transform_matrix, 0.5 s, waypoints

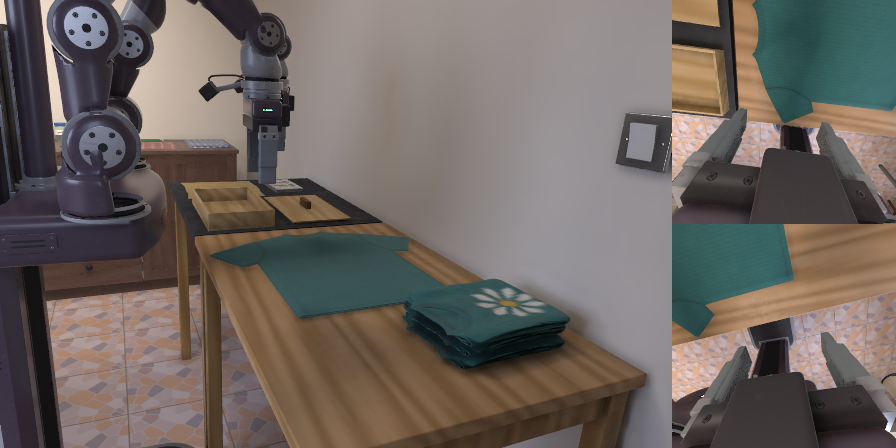R 310 -165 273, 0 0 -100, 0 -100 0, 94. L 412 190 275, 0 0 -100, 0 -100 0, 94. Base. Camera 135 -1031 437, 33 90 -28, 94 -33 5
right matrix: 1.000 0.000 -0.002 0.310 0.000 -1.000 0.001 -0.165 -0.002 -0.001 -1.000 0.273; gripper: 0.094
left matrix: 1.000 0.000 -0.002 0.412 0.000 -1.000 0.001 0.190 -0.002 -0.001 -1.000 0.275; gripper: 0.094
base: 0.000 0.000 0.000

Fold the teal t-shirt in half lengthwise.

right matrix: 1.000 0.000 -0.001 0.310 0.000 -1.000 0.000 -0.165 -0.001 0.000 -1.000 0.273
left matrix: 1.000 0.000 -0.001 0.412 0.000 -1.000 0.000 0.191 -0.001 0.000 -1.000 0.275
base: 0.030 -0.062 0.057
